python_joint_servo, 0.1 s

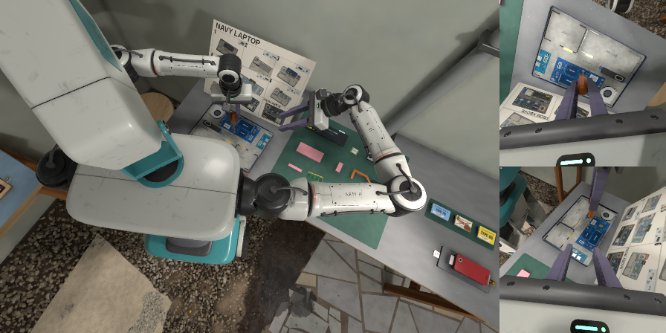R joints 85 86 -91 107 -48 72 -79, 376 -281 174, 0 71 -71, 100 0 0, 44. L joints 92 -3 -90 84 91 -90 -84, 394 -95 140, 1 0 -100, -15 99 0, 20. Torso joints 385. Base. Camera -73 -191 940, 33 1 -95, 12 -99 3
right.servo_j([1.491, 1.504, -1.584, 1.860, -0.831, 1.260, -1.373])
right.gripper.move(0.044)
left.servo_j([1.604, -0.056, -1.572, 1.470, 1.595, -1.570, -1.465])
left.gripper.move(0.020)
torso.move(0.385)
base.move(0.000, 0.000, 0.000)

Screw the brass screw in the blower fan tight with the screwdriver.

right.servo_j([1.492, 1.504, -1.583, 1.859, -0.831, 1.261, -1.372])
left.servo_j([1.584, -0.055, -1.561, 1.468, 1.584, -1.585, -1.992])
left.gripper.move(0.010)
